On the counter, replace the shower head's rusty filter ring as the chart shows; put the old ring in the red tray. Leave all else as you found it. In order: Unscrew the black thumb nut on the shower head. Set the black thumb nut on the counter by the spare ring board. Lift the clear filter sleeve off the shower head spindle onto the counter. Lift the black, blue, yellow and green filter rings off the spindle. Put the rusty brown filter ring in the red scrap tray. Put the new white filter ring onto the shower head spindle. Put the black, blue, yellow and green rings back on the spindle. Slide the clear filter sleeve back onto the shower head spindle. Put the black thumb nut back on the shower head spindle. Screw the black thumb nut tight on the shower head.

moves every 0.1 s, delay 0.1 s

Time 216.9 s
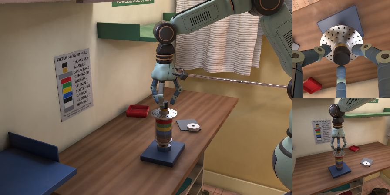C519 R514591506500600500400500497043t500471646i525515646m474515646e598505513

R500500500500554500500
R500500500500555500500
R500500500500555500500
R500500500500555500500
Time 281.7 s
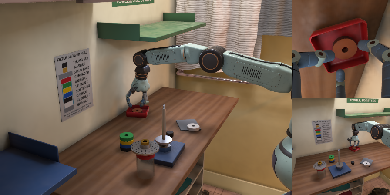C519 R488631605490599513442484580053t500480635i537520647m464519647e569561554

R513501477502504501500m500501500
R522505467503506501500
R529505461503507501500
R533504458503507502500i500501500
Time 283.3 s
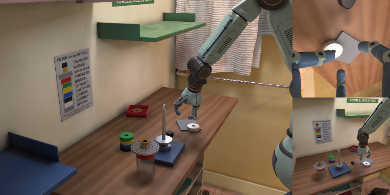C519 R547625548491592537481462590052t500480635i535521647m464520647e607500520

R519524486503506500500
R510524494502505499500
R504519500501503499500
R501511502501502500500
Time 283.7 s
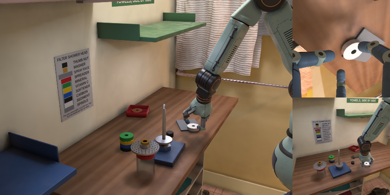C519 R553634545494591541487459590052t500480635i535521647m464520647e601503519

hold
R500499500500500500500
hold
R500500500
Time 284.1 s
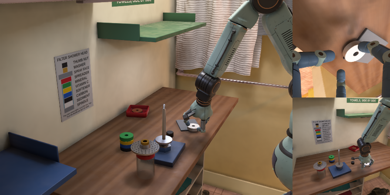C519 R553635545494591541488459590052t500480635i535521647m464520647e600503519

Ri504502500m496503500
hold
Ri504502500m496503500
Ri504502500m496503500
Ri504502500m496502500
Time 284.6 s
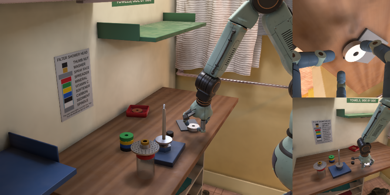C519 R553635545494591541488459590059t500480635i540523647m460523647e600503519

Ri504502500m497502500
Rm498501500
hold
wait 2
R499504505
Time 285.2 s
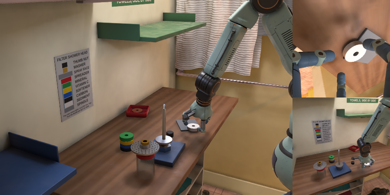C519 R553635545494591541488459590064t500480635i543525647m457525647e600503519

R498508510
R498511513
R498511514
R498509512
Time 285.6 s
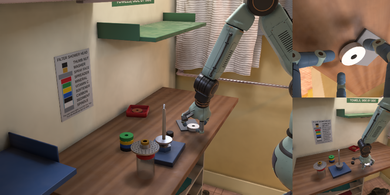C519 R552639550494591541488459590064t500480635i543525647m457525647e597506521

R499508511
R499506509
R499503507
R499502504
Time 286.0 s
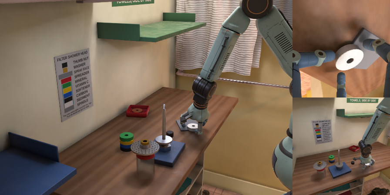C519 R551642554495591541488459590064t500480635i543525647m457525647e594508524

hold
R500500500
hold
Ri491495500m509495500
Ri494497502m506497502
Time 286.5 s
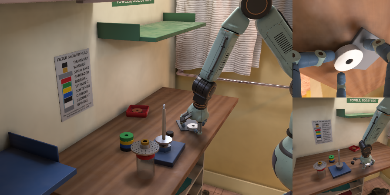C519 R551642555494591541488458590062t500480635i542524647m458524647e594508524

Ri491495500m509495500
Ri488493498m512493498
Ri488493498m512493498
Ri488493497m512493497
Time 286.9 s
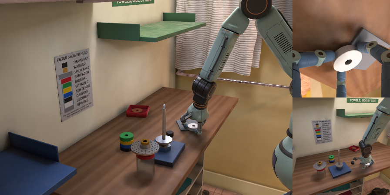C519 R551642555494591541488458590048t500479635i533518647m467518647e594508524

Ri488494497m512494497
Ri488495497m512495497
Ri488496497
Rt500502499
hold
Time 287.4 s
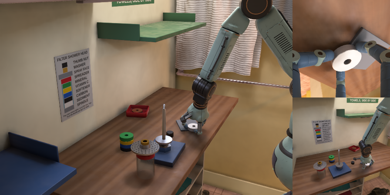C519 R551642555494591541488458590047t500478635i533517647m468517647e594508524

hold
R500495500
R500488499
R499480497499498500500
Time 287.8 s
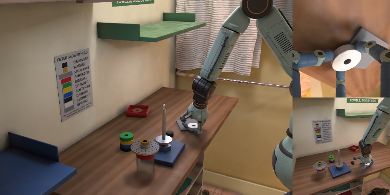C519 R551640554494591541488458590047t500478635i533517647m468517647e595508524

R497474494499495500500
R494467487499493500500
R491462481499492500500
R489459477499491500500
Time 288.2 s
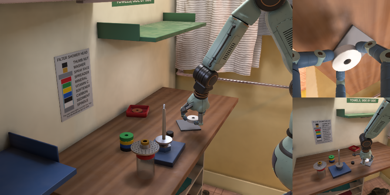C519 R549626549490592539479460589047t500478635i533517647m468517647e607500520

R487458475499490500500
R485460474499490500500
R483461473499490500500
R481464472499490500500
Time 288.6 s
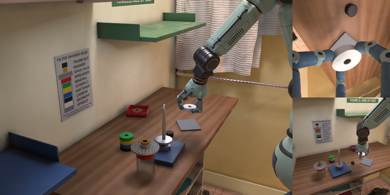C519 R542608537484592536466461585047t500478635i533517647m468517647e619495516

R479466471499490500500
R476468469499490500500
R474472468499491499500
R472476465499491499500
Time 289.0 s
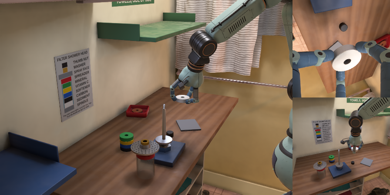C519 R533594524480592533454462580047t500478635i533517647m468517647e620494514

R471480464499490500500
R471485465499490500500
R473491467499491500500
R478496474499493500500
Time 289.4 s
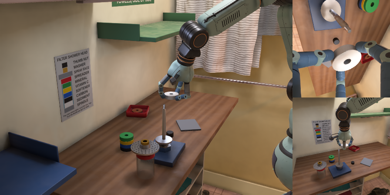C519 R520587508476593529442463573047t500478635i533517647m468517647e613497511

R485499481499495500500
R492503490
R497506496499499501500
R499505499
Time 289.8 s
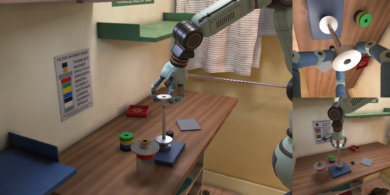C519 R516588503475593526439464571047t500478635i533517647m468517647e609498509

hold
hold
hold
R500501501501500500500
R501503501503500499500
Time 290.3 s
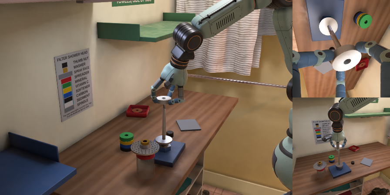C519 R516589503475593527439463570047t500478635i533517647m468517647e609498509

R501505500503500499500
R500506500503500500500
R501508501
R501510501
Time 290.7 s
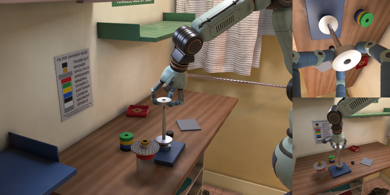C519 R516591503475592530439461569047t500478635i533517647m468517647e607499508

R500511500500500499500
R500511500
R500510500
R500511500
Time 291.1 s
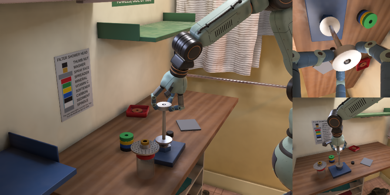C519 R516596503476592530439461569047t500478635i533517647m468517647e605500508

R500515500
R500520500
R500524500
R500526500
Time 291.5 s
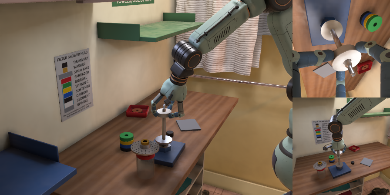C519 R516604503476592530439461569047t500478635i533517647m468517647e602502507

R500528500
R500528500
R500528500
R500526500
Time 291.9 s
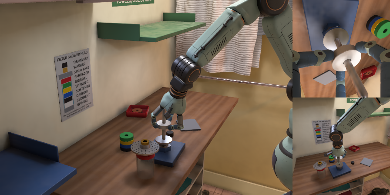C519 R516617503476592530439462569047t500478635i533517647m468517647e596506505

R500522500
R500517500
R500512500
R500509500
